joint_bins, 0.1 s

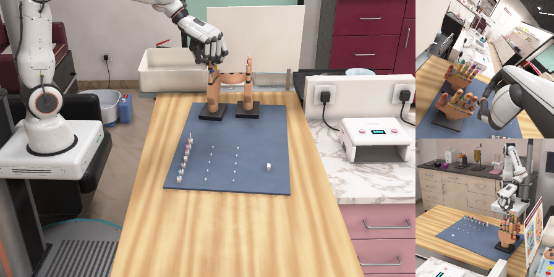R joints -36 3 106 -61 59 60, 595 244 220, 11 -3 -99, 95 -29 11, 0, tips 25 52 154, 26 77 157, 10 64 89, -14 61 79, -31 59 72. Torso joints 441. Base. Camera 714 -1308 823, -8 86 -50, 100 8 -2

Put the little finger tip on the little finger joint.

128 129 130 127 126 131 0 128 128 128 128 128 128 128 128 128 128 128 128 128 128 128 128 128 128 128
